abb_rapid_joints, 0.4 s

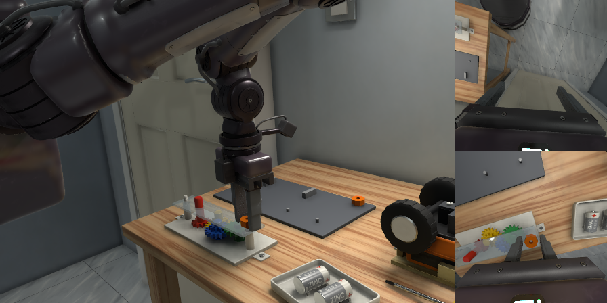R joints 122 52 -128 127 -69 9 1, 380 -217 56, -1 0 -100, -36 -93 0, 36. L joints 142 25 -146 71 -84 52 115, 555 307 292, 0 0 -100, 0 100 0, 110. Torso joints 630. Base. Camera -135 -656 373, 71 65 -28, 65 -75 -9
T_ROB_R: MoveAbsJ [122.4,52.0,-128.1,127.1,-69.4,8.7,1.4], vmax, fine, tool0;
T_ROB_R: g_MoveTo 35.5;
T_ROB_L: MoveAbsJ [142.4,24.5,-146.0,70.6,-83.9,51.8,114.8], vmax, fine, tool0;
T_ROB_L: g_MoveTo 110.0;
Set_torso [629.5];
Set_base [0.0,0.0,0.0];

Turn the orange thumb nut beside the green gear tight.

T_ROB_R: MoveAbsJ [124.0,51.3,-129.9,127.3,-68.2,9.1,-50.2], vmax, fine, tool0;
T_ROB_L: MoveAbsJ [142.4,24.6,-146.0,70.6,-83.8,51.8,114.8], vmax, fine, tool0;
